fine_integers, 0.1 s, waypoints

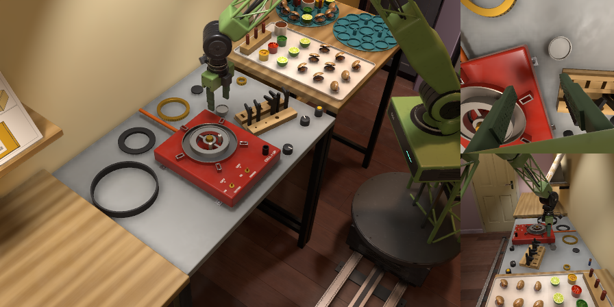R 823 -1 921, 0 1 -100, -65 -76 0, 66. Base. Camera 847 1260 1998, -3 -69 -72, -100 5 0
82343,-146,92128,-29386,10949,81,6627,0,0,0

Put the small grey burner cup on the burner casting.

81459,-4155,89662,-29423,10967,76,6627,0,-19,-3
